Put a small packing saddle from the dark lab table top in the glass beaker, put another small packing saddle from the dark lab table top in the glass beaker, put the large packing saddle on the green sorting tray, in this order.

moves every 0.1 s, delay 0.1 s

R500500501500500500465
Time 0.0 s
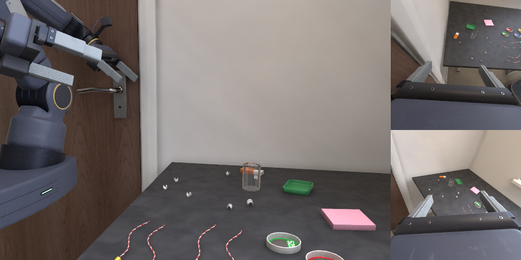C510 R455502405579532553562465430110e342443373 L453510515575563483479498402110e386446455

R502501502500502502500
R507504505501505505500
R512507509502508508500
R516510514502511510500
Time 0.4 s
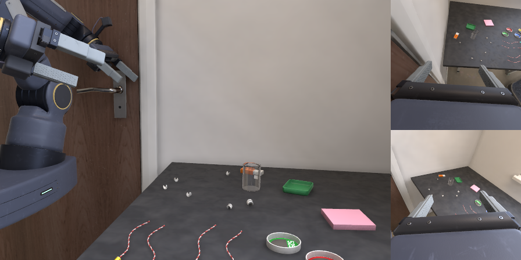C510 R458504407579537548559470425095e344443373 L453510515575564483479499402110e386446455

R516511518502512511500
R516513522502513512500
R513511520502511510500
R509509518501508507500
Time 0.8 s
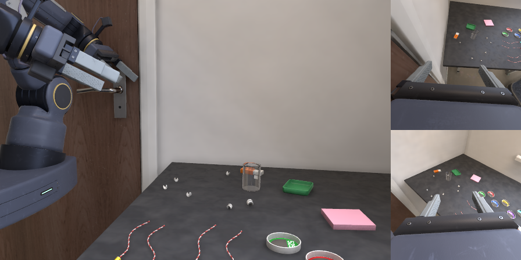C510 R465509415580548536549481415075e354441372 L453510515575564483479498402110e386446455

R505507514501505506500
R505506514501505504500
R506506513501505504500
R508509521501507506500
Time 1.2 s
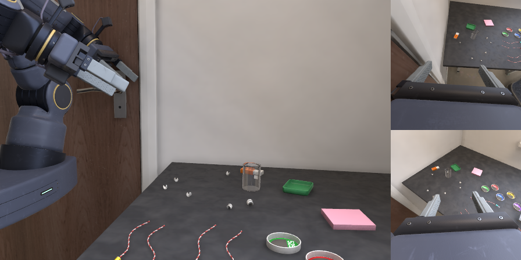C510 R467512421579554530544486411075e362440372 L453510515575564483479498402110e386446455

R511514531502510509500e538495516
R512517540502512511500
R511518543502512511500
R510519544502512511500
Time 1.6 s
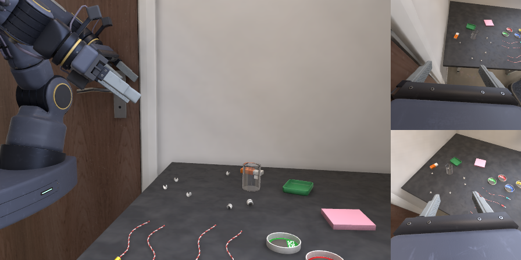C510 R472519436574564520531494405075e379438381 L453510515575564483479498402110e386446455

R509518544502511510500
R507516541502509508500
R505513534501506506500
R503509524
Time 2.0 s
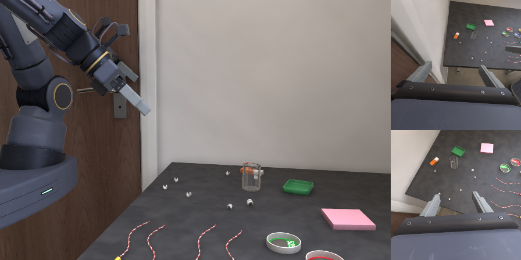C510 R475525451568572512519499402075e392440391 L453510515575564483479498402110e386446455

R502505515500501501500 L499499500
R501502508
R500501504
R499500502
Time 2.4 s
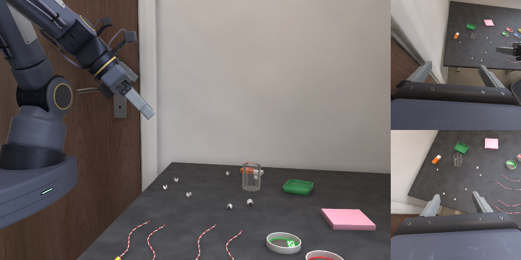C510 R476528457567574511517499401075e398442398 L453510515575564483479498402110e386446455

hold
hold
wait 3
R499498499
hold
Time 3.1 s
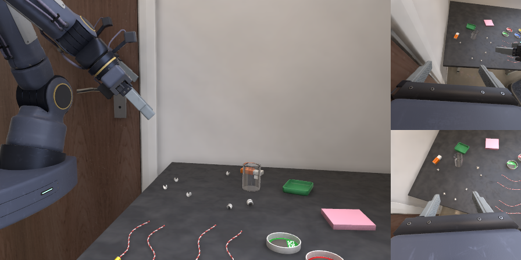C510 R476527457567574511517500401075e398442398 L453510515575564483479498402110e386446455

hold
hold
R501513502500500500460
R504528505501500500460
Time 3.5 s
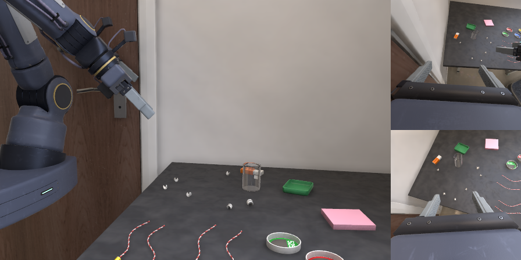C510 R476529457567574511517500401075e399442399 L453510515575564483479498402110e386446455

R508540506500501499460
R509544506500501499500
R509547506500501499460
R510545505501501500468
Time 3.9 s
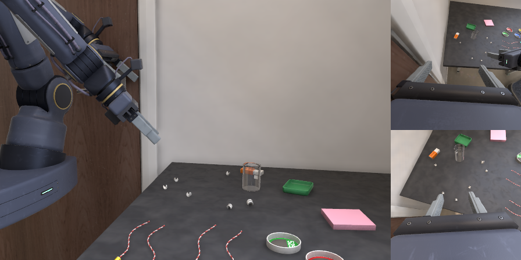C510 R480547460567573510516500401044e409448410 L453510515575564483479498402110e386446455

R509538504
R507531502e519518518
R505520502500500499500
R502513501
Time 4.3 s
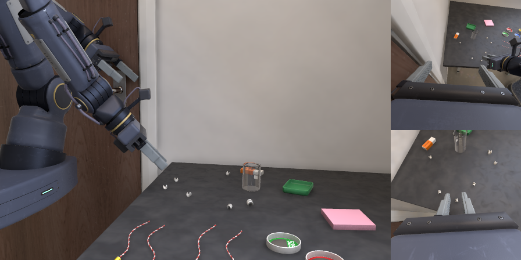C510 R484561462567573511515500401026e417455418 L453510515575564483479498402110e386446455

R501506500
R500503500
hold
hold
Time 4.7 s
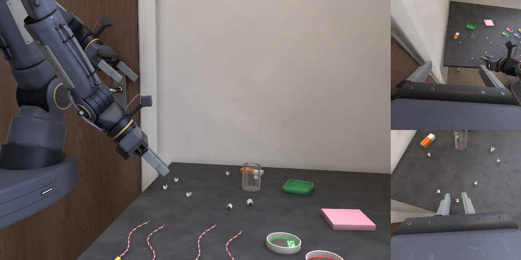C510 R484563462568573511515500401026e418456419 L453510515575564483479498402110e386446455

hold
R502506499
R504513499500501500500
R504517499
R503516500
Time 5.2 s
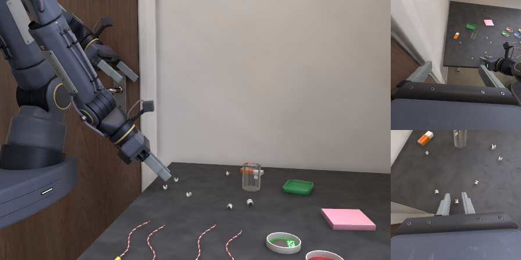C510 R486567462568573510514500401026e421460420 L454510515575564483479498402110e386446455

R501513500
R499508500
R499503500
hold
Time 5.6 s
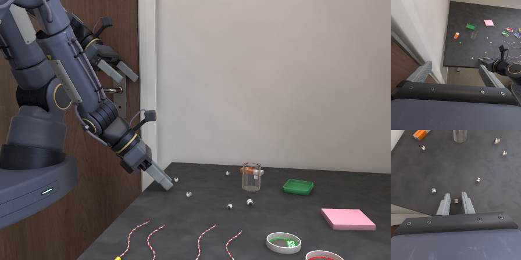C510 R486572462568573510514500401026e424463421 L454510515575564483479498402110e386446455

hold
R499499500500500500474
hold
hold
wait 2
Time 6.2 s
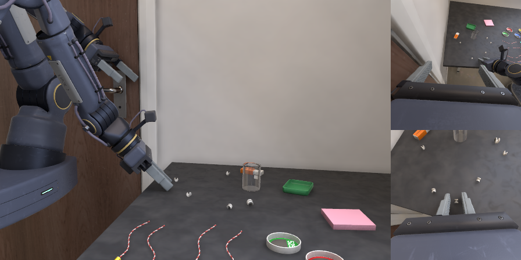C510 R486572462568573510514500401022e424463421 L453510515575564483479498402110e386446455

hold
hold
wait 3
R505487499499501502500
R513474499499502505500
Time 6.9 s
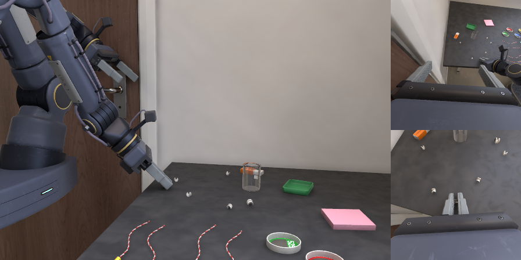C510 R486571462567573510514500401008e423461421 L454510515575564483479498402110e386446455

R524468500500502507500
R534472501500503508500
R541478500499503509500
R543483500499502508500
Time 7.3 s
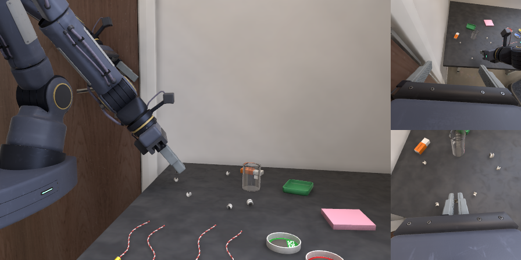C510 R498559462560580506510500400008e425461414 L453510515575564483479498402110e386446455

R545486500500502507500
R546488500500502507500
R547491500499502507500
R546494500499502507500
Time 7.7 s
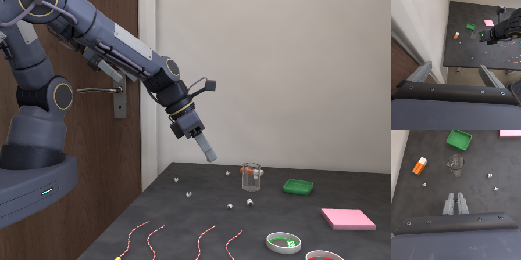C510 R517554462550586504506501400008e437475410 L454510515575564483479498402110e386446455

R539497501499503507500
R531499500499503506500
R522501500500502504500
R513502500500501502500
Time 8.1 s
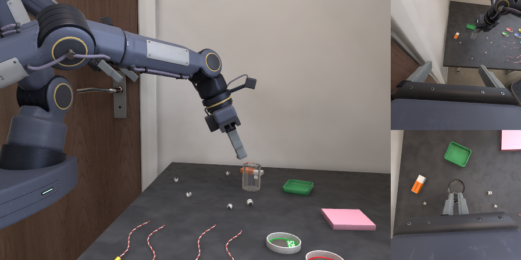C510 R533554462540592501503500400008e444495420 L454510515575564483479498402110e386446455

R506502499
R502501499
hold
hold
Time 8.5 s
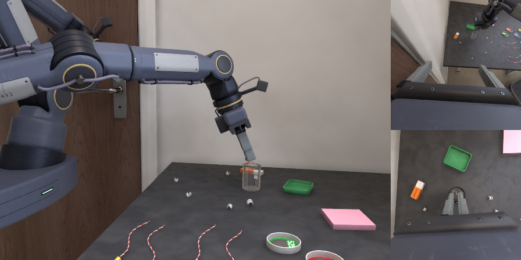C510 R536555462539592500502500400008e445499423 L454510515575564483479498402110e386446455

R499499500
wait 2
R499501499
R500504499501501500500
R500508499
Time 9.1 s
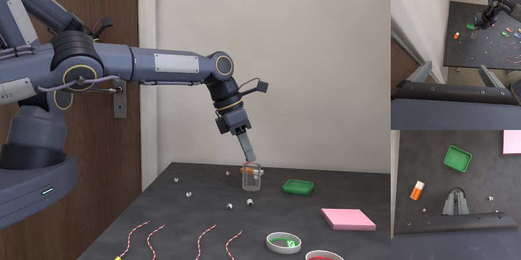C510 R536556462539592501502500400008e445499423 L454510515575564483479498402110e386446455

R500510499500500500510
R499507499500500500503
hold
hold
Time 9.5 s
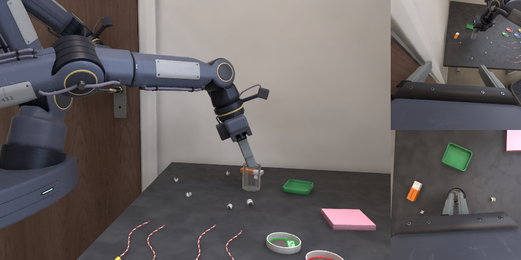C510 R536559462539592501501500400014e445501423 L454510515575564483479498402110e386446455

hold
hold
hold
hold
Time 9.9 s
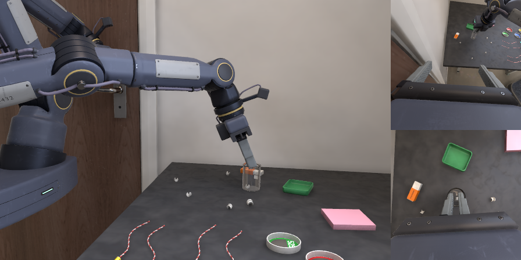C510 R536559462539592501501500400011e445501423 L454510515575564483479498402110e386446455

hold
R499491500
R498482500
R492482502500498497500
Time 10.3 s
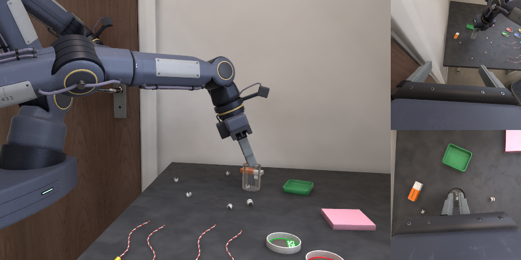C510 R536556462539592501501500400011e445500423 L454510515575564483479498402110e386446455

R484488504500495494500
R480491505501494492500
R476492506502494492500
R465495510502494492500
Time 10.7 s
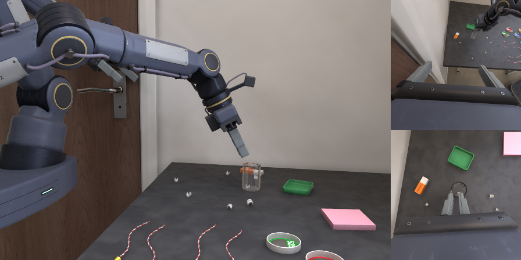C510 R529552465548588505509501400011e441484413 L454510515575564483479498402110e386446455

R454499514501494492515e475456493
R448504516501493491500
R447508516501493491500
R448512515501493492500
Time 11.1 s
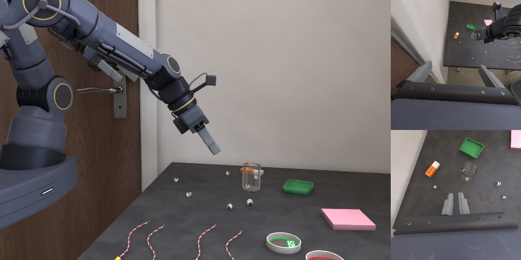C510 R509553471559580512518501402011e430466413 L453510515575564483479498402110e386446455

R450515515501493492500
R459518512501494492500
R469519508501495493500
R482517504501497495500
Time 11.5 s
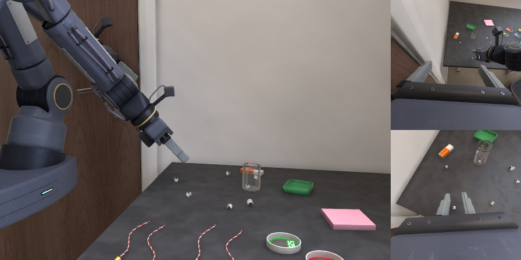C510 R492560476566573519528500404026e418459427 L453510515575564483479498402110e386446455

R491512501
R497507500
R499503500
R499501500500499500500
